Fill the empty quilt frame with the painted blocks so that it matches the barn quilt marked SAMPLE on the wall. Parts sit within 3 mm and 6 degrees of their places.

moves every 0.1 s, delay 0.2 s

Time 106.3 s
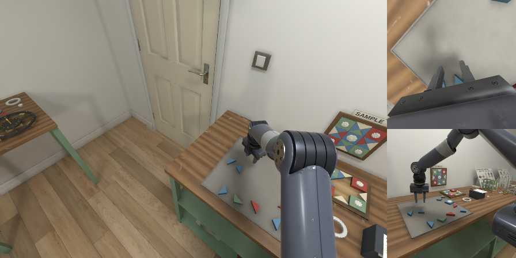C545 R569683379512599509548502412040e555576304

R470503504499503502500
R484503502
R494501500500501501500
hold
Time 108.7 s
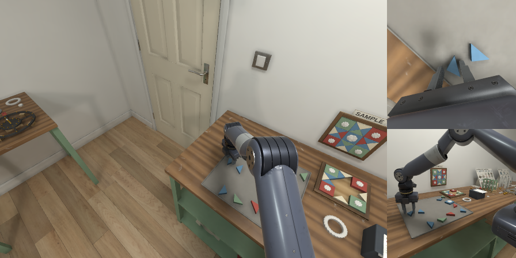C545 R548692382512599505542500409040e544585309

hold
hold
hold
R500496499500500500495
R500492499
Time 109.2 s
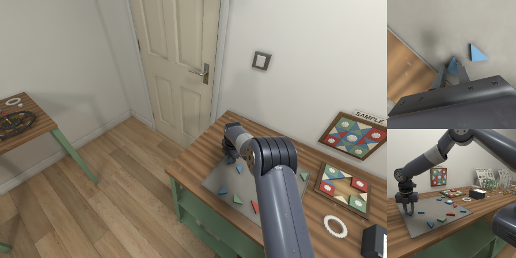C545 R548692382512599505542500409027e544585309

R502485498
R505478496500501500500
R515479493500504500500
R529487489500507500500
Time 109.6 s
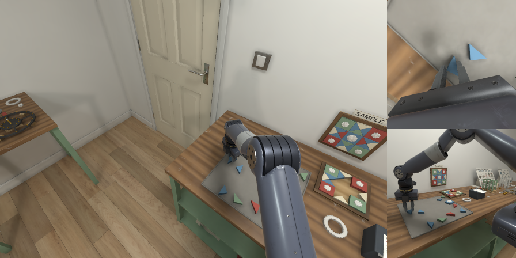C545 R549687382512599505542500409027e545583308

R543495484500510500500
R552498480500512501500
R556498479500513501500
R557499479500513500500
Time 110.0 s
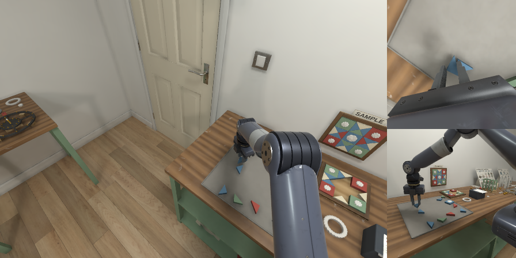C545 R563683377512599504530500405027e551577305

R557499479500513500500
R557500478500514500500
R557499478500514500500
R557499478500513500500
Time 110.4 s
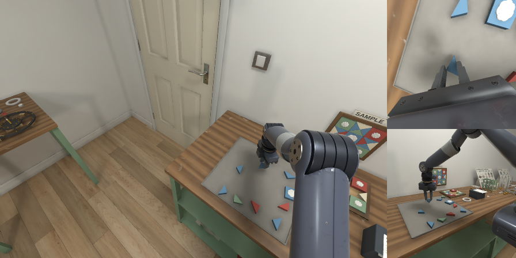C545 R588682368511599501511500401027e564573301

R557499479500513500500
R558499478500514499500
R557499478500513499500
R557499478500513500500
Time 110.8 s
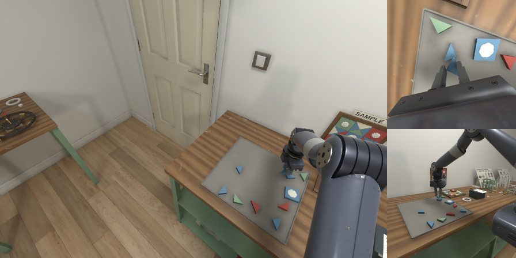C545 R613683359511599499490500401027e577573297

R556499479500513500500
R557499478500514499500
R556499479500513499500
R557499479500513499500
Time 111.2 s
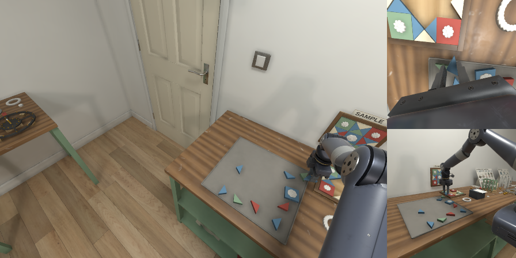C545 R638683350510599497470500405027e590577293

R556499479500513499500
R556499478500513499500
R554500479500513499500
R548503482500512499500
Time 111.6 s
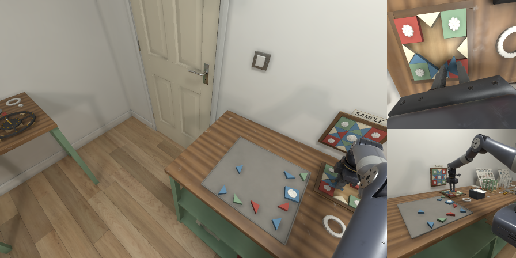C545 R663682341510599494451500413027e603586288

R537505486499509499500
R522505491499505499500
R509503496500502499500
hold
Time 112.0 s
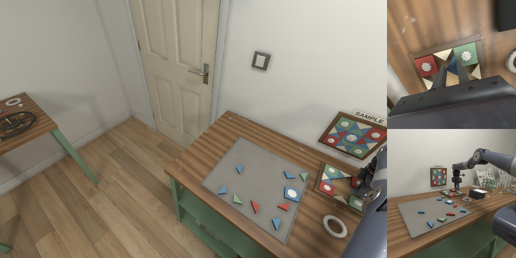C545 R681684334510599492438499421027e613603285

R500499499
hold
hold
hold
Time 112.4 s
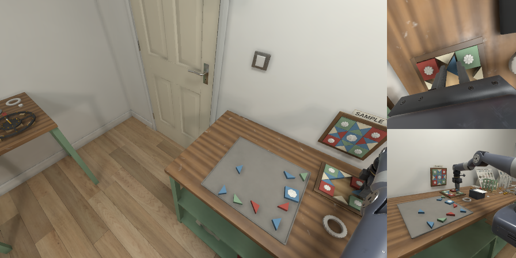C545 R683685334510599492438500422027e615606284

hold
R499500500
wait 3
R499500499501500500500
R499502498502500500500
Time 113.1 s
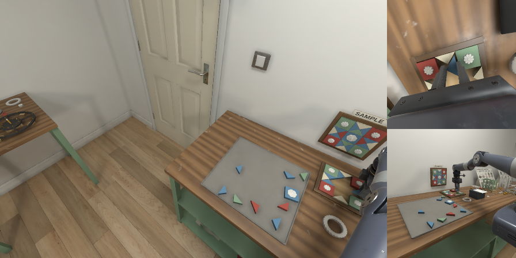C545 R683685334510599492438500422027e615606284

R499504498502500500500
R499505499
R500505499501500500500
R500504499
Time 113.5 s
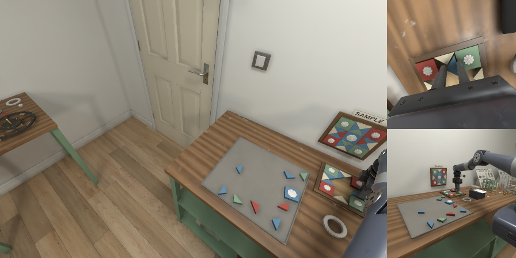C545 R682687334510599494438501422027e615605284

R499504499
R499504500
R500503499
R501502496
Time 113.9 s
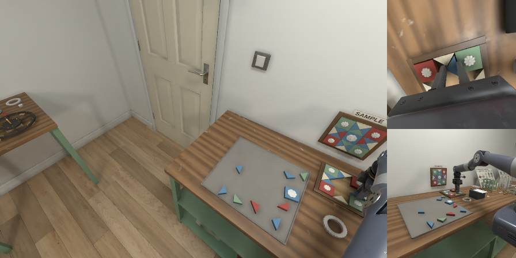C545 R682689334510599494438502422027e615605284

R502502494
hold
R500500498
R499499498500500500510
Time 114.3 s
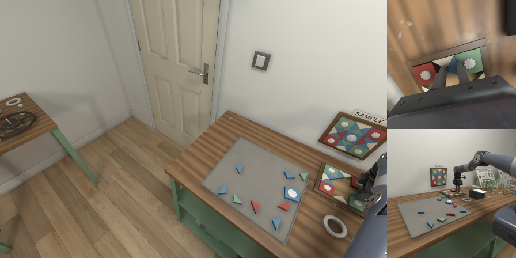C545 R683690332510599494438502422027e616606283

R499499499500500500506
hold
hold
R500499499
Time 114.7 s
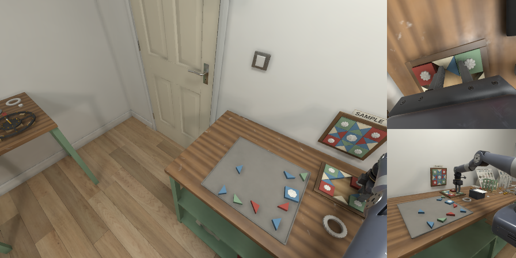C545 R683690332510599494438502422033e616606283

hold
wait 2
R499494499
R497488500
R489483503500497500500
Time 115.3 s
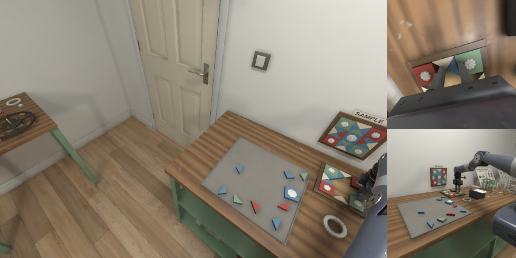C545 R683690332510599494438502422033e616606283

R479481508500494500519
R463487515500489499500
R449495520500485499500
R441498523499483499500
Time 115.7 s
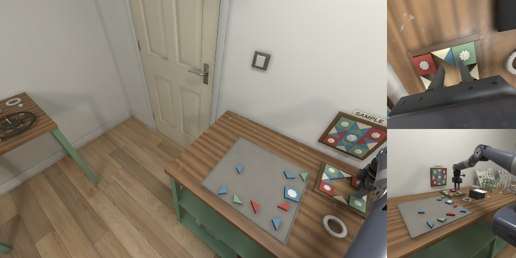C545 R677683335511599495443502418040e613597284

R441499523499483499500
R440499524499483499500
R439499524499483498500
R440499523499483498500
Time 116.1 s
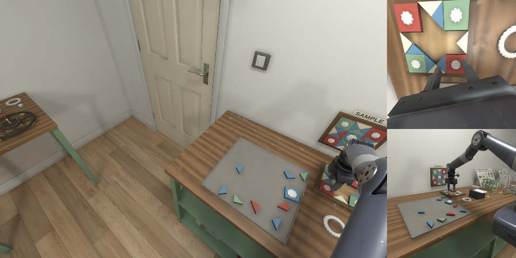C545 R652683345514599497465502406052e600582289

R440500523499483499500
R446501521499485499500
R451502519499486499500
R467502513500490499500
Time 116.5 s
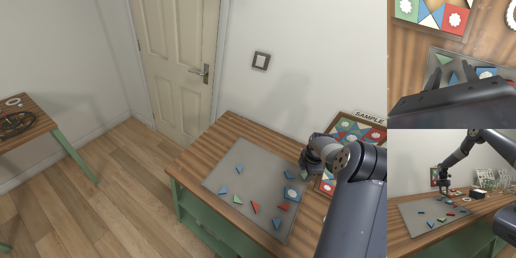C545 R626683356517599499491501400052e586575294

R483503506500495500500
R494502501
R498500500
hold
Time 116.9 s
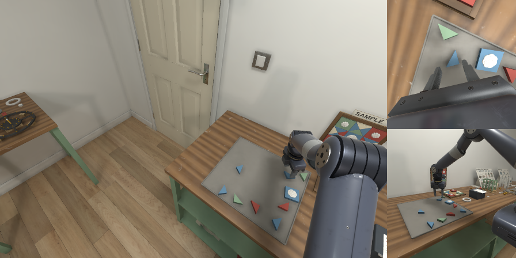C545 R614685361518598500503500400052e578575298

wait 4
R501499498
hold
R500498498
hold
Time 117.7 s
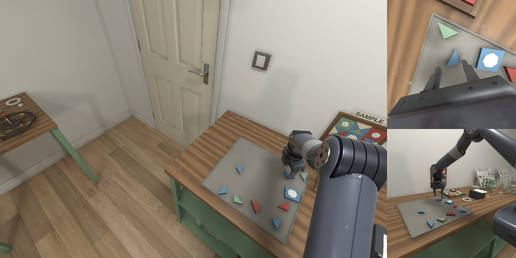C545 R614685361518598501503500400052e577575298

hold
R500504499
R500509498
R500512498500499499500
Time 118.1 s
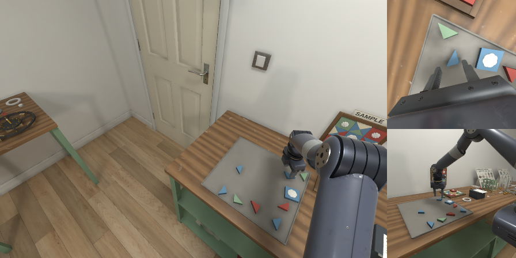C545 R614685361518598501503500400052e577575298

R501513499
R500510499
R500505499
hold
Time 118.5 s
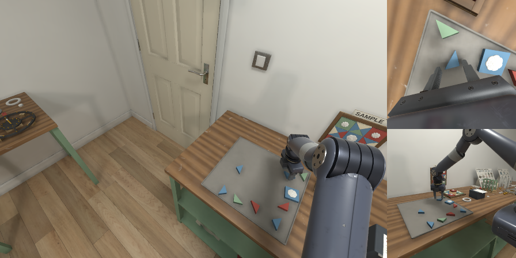C545 R614690360519598500504500400052e578577299

R500500499500500500483
hold
hold
hold
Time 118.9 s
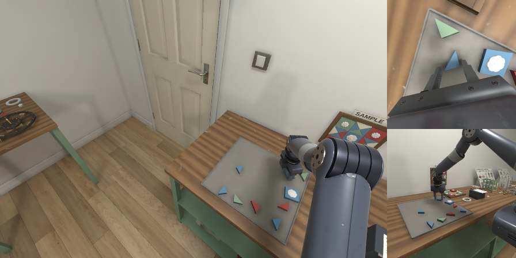C545 R614691360519598500504500400046e578578300

hold
R500495499
R500489498501500500495
R503481498
R508477497
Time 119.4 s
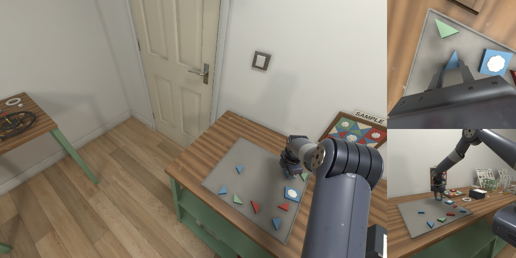C545 R614691360519598500504500400039e578578300

R520482493
R534490489499499500500
R547496486
R554499484500498500500
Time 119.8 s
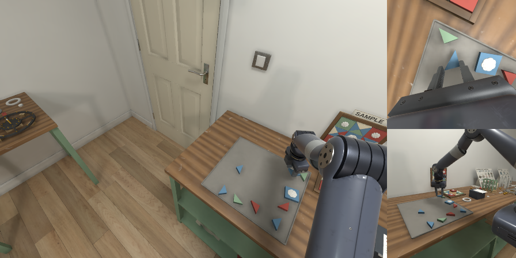C545 R618683359519598501504501400039e579574297

R556499483
R556499483500498500500
R557499484
R557500483500498500500
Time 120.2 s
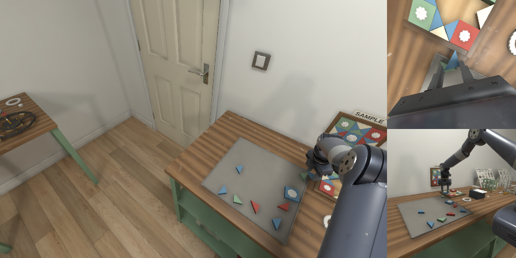C545 R640682353518598501506500400039e591578293

R557499483
R555499484501498499500
R550502485
R542504487500499499500
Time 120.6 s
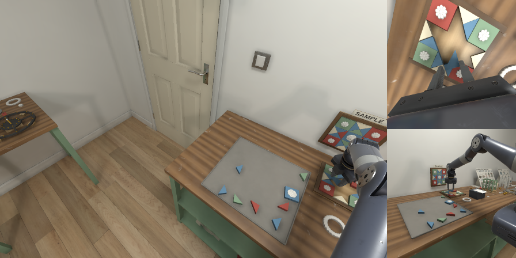C545 R665682346517598501509500400039e604587288

R529504491
R514504495
R505502498
hold
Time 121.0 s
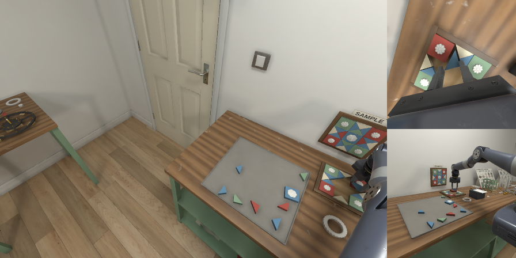C545 R683684341518598502511500401039e612601285

hold
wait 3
R499499500
hold
hold
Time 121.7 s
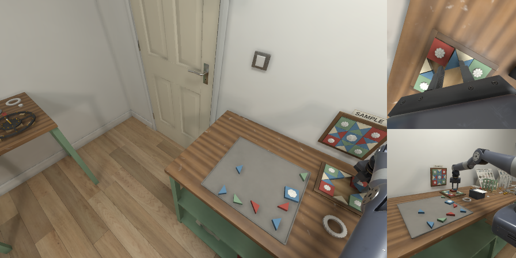C545 R685685341518598502511500401039e613603285

hold
R499501500
R498503500500500499500
R498504500500500498500
R499504500
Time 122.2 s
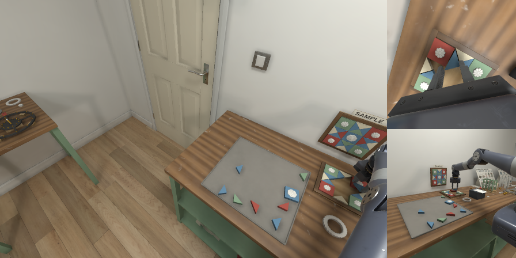C545 R684685341518598502511500401039e613603285

R500505499
R500505499
R500504499
R499503499
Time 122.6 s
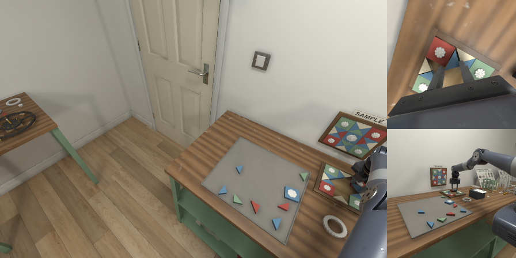C545 R684687341520598502511500401039e613603285

R500503499
R502502498
R504502497
hold
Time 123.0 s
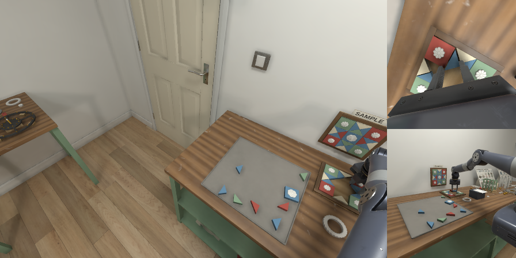C545 R684689341520598502511500401039e613605286

R500500499500500500510
R499500499500500500506
hold
R500499499
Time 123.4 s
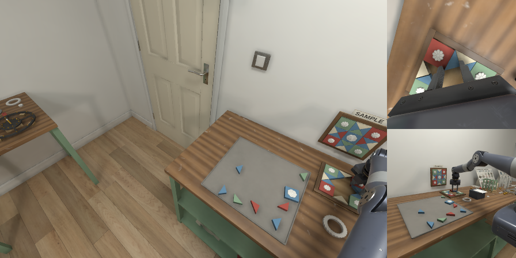C545 R685690341520598502511500401043e614606285

hold
hold
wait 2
R499494499
R497488500
